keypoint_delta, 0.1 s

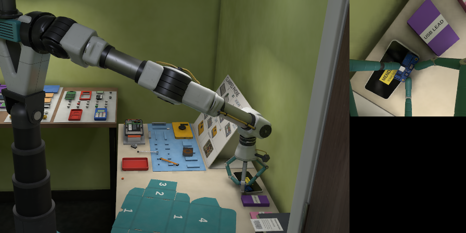R 295 890 1388, 3 100 -1, -95 2 -30, 34, tips 0 -24 167, 19 12 167, -19 13 167. Base. Camera 1677, 2 39 92, 100 -4 0

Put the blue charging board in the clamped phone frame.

R500498500486500495514499504t500504499i496496498m503497498 B500500500
